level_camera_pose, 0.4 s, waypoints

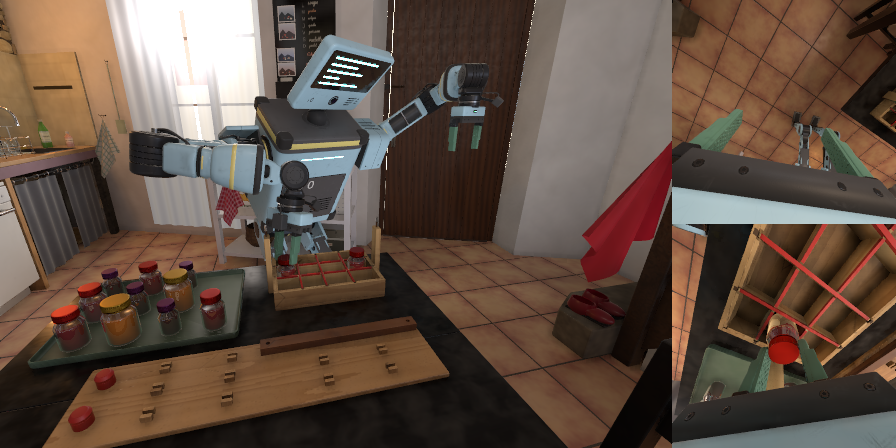R -130 336 696, -12 98 -18, 84 1 -54, 39. L 419 93 1022, 0 100 0, -84 0 -55, 110. Base. Camera 1172, 0 33 94, 100 1 0
R468584424488598482584501446039 L605523505500600500416500445110 B500500500

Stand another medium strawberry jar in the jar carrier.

R468584424488598483584501446051 B501500500
